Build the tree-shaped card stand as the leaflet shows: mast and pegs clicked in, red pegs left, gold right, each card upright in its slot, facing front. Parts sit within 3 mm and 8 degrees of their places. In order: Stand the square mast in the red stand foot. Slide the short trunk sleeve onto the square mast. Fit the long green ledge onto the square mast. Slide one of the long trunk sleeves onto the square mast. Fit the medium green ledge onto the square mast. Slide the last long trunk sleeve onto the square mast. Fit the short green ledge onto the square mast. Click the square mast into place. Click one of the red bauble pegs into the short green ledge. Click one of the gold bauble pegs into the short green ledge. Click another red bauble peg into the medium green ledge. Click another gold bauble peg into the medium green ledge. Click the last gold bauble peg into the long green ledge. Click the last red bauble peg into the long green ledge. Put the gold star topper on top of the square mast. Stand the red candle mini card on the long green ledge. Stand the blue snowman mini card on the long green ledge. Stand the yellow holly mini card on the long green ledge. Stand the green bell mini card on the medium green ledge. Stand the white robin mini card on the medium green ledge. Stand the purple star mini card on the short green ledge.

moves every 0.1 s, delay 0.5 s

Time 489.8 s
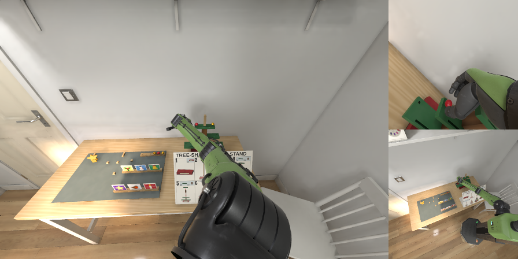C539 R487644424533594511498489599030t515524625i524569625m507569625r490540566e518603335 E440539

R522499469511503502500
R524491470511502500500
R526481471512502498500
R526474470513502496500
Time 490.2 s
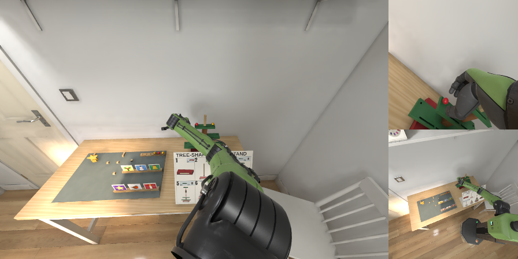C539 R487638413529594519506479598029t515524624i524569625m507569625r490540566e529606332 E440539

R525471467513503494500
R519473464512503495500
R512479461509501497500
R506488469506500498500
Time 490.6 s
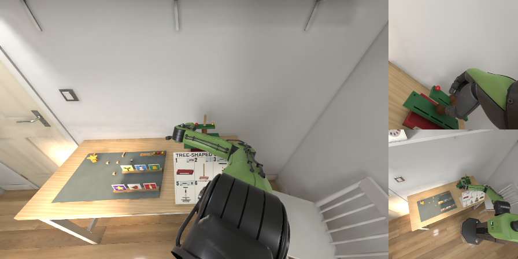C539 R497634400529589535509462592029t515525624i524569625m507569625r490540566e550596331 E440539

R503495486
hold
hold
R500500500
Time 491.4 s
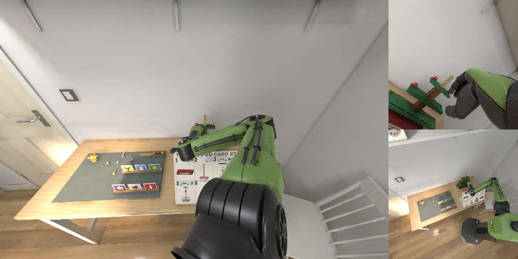C539 R506621382535579551508443582029t515525624i524569625m507569625r490540566e557572337 E440539

B552498454
R498501502 B558498447
B558498445
B555498448
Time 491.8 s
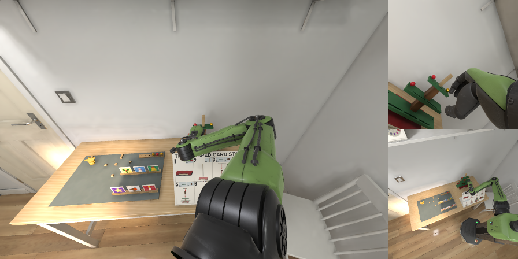C539 R506621382535579551508443582029t515525624i524569625m507569625r490540566e556573338 E440539

B548498453
B536499465
R501499499 B522500479
B508500493
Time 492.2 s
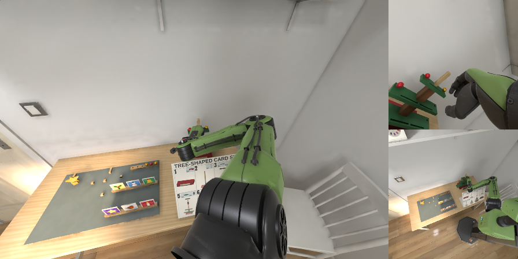C539 R507621382536578551508443582029t515525624i524569625m507569625r490540566e558572337 E440539

R502498497 B500500506
B498500519
B499500532
R497500501 B500500544
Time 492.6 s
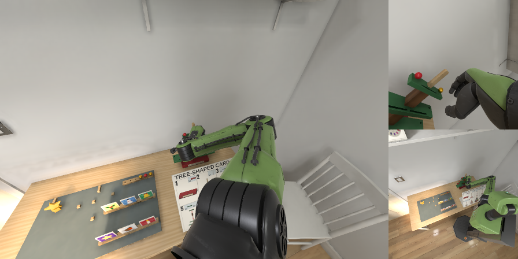C539 R507622382536578551508443582029t515525624i524569625m507569625r490540566e559572336 E440539

R497500501 B500500555
B500500564
R500499499 B500500570
B500500574
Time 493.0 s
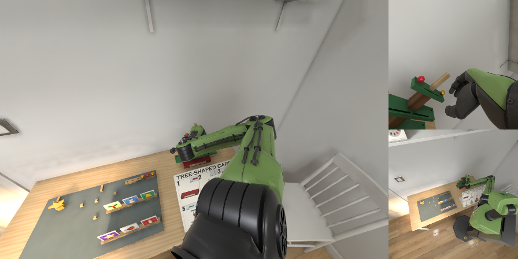C539 R506621382535579551508443582029t515525624i524569625m507569625r490540566e557573337 E440539

R498500500 B500500576
B501500577
R499500500500500500500 B501500574
R500500499 B500500570
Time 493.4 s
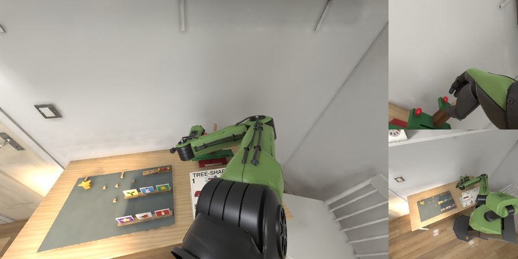C539 R506621382535579551508443582029t515525624i524569625m507569625r490540566e557573337 E440539

B500500563
B500500553
B500500543
B500500532
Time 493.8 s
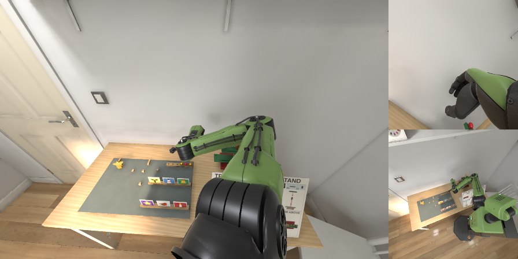C539 R506621382535579551508444582029t515525624i524569625m507569625r490540566e558573337 E440539

R501500500 B500500520
hold
hold
R502501499t500499500i500501500m500501500 B500500500
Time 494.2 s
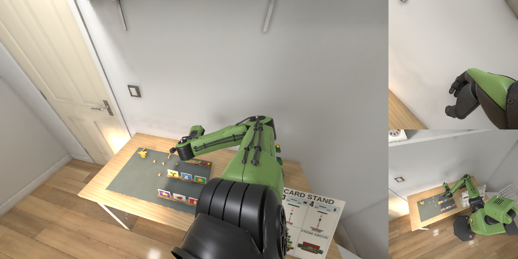C539 R506621382535579551508444582029t515525624i524569625m507569625r490540566e558573337 E440539

R509510496500501499500t500498500i500502500m500502500
R517519491499503498500
R524524488499504498500
R528525487499504498500
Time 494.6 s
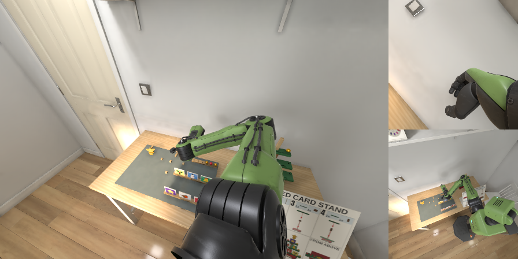C539 R506621382536579551508443582029t515525624i524569625m507569625r490540566e558573337 E440539

R530524486499504498500
R531523485499504498500
R529519486499504497500
R525515487499503497500
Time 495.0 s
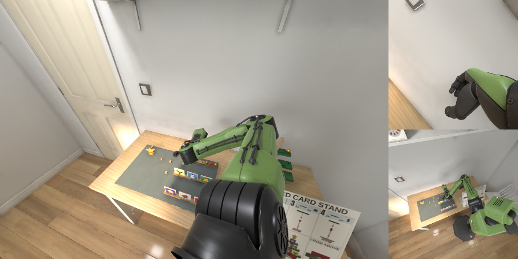C539 R513628379538578549510444582033t515523624i524571625m507571625r490540566e559571336 E440539

R514508492
R505503497
hold
hold
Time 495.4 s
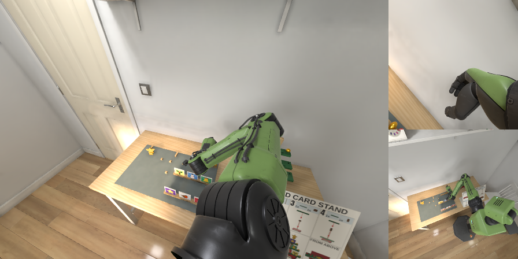C539 R527638372544578546512445582033t515523624i524571625m507571625r490540566e561569336 E440539

R500514507496498503500
R501528514492495505500
R502534515491494506500
R503534514490493506500
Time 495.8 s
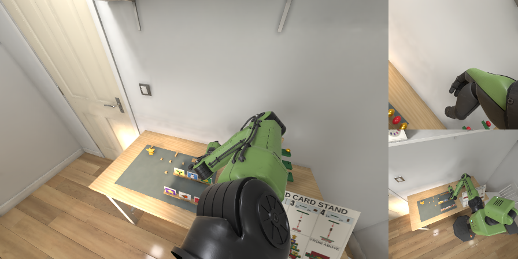C539 R531640370545577545512445582033t515523624i524571625m507571625r490540566e561569336 E440539

R505533512490493506500
R506531510490493506500
R507529509490494507500
R507528509489495507500
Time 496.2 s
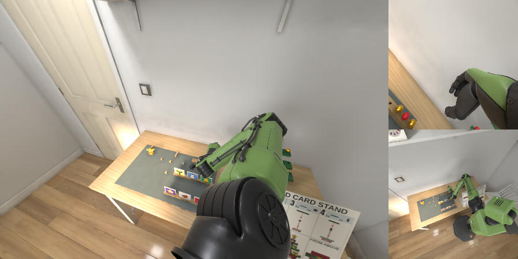C539 R531650375538583540511453588033t515523624i524571625m507571625r490540566e562569335 E440539

R507527507489497508500
R507526506490498510500
R505525506491498511500
R503524505492498511500
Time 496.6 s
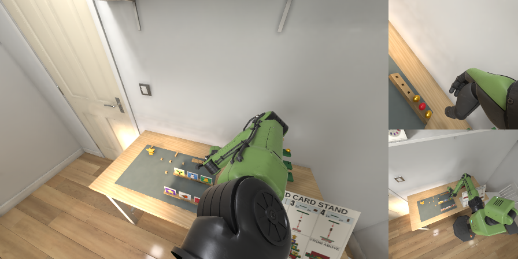C539 R533664380527592530505468594033t515523624i524571625m507571625r490540566e562568335 E440539

R501522504494499510500
R500519503497500507500
R499515502499500504500
R499511502499500502500
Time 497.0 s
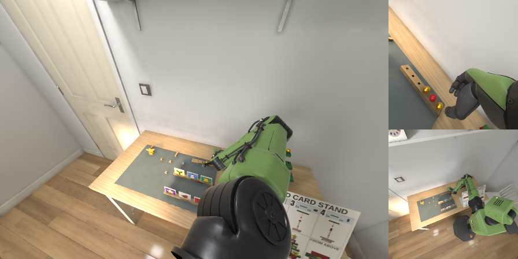C539 R536676382513598516505483598033t515523624i524571625m507571625r490540566e567572331 E440539

R499506502500500501500
hold
hold
hold
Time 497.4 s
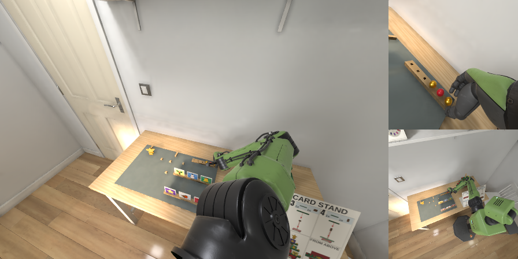C539 R536684383502599510505490599033t515523624i524571625m507571625r490540566e571583323 E440539

R499499500
R499499501
R499499501
hold
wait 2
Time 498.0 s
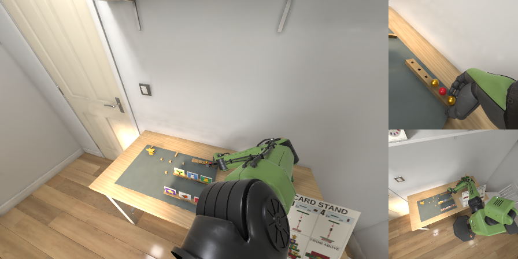C539 R536686383501599510505490599033t515523624i524571625m507571625r490540566e572586321 E440539

Rt500506500i500496500m500496500
hold
Rm500495500
Rt500505500i500496500m500495500
Rm500495500
Rt500504500i500496500m500495500
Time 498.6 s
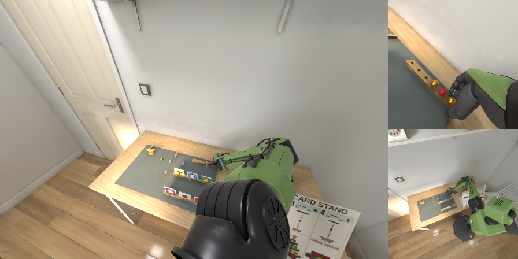C539 R536686383501599510505490599031t515524624i524570625m507570625r490540566e572586321 E440539

Ri500496500m500495500
Rt499500500m499500500
Ri500496501m500501500
R500500500i500496500
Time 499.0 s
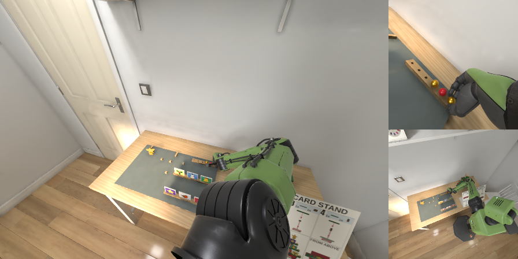C539 R536686383501599510505490599019t515531625i524565625m507564625r490540566e572586321 E440539

hold
Rt501507498i499499499m500497499
Rt501511497i499498499m499495498r500500497
Rt501509498i499499499m500497499
